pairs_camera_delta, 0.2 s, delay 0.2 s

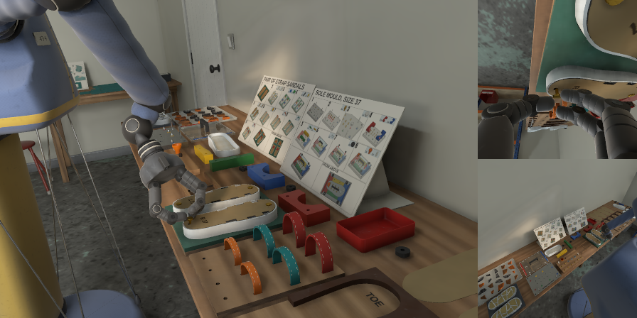R -116 138 978, 54 81 -24, 79 -38 48, 5, tips 0 -16 159, 15 14 161, -15 9 159. Base. Camera 474, -9 -94 -32

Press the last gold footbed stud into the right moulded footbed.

position x=-1 y=+1 z=-2 rotation rx=-1.7 ry=+1.0 rz=-0.5 grip=-5 thumb thumb_x=+0 thumb_y=+3 thumb_z=-2 index index_x=+0 index_y=-5 index_z=-3 middle middle_x=+0 middle_y=+0 middle_z=+0 | base forward=+0 left=+0 turn_left=+0.0
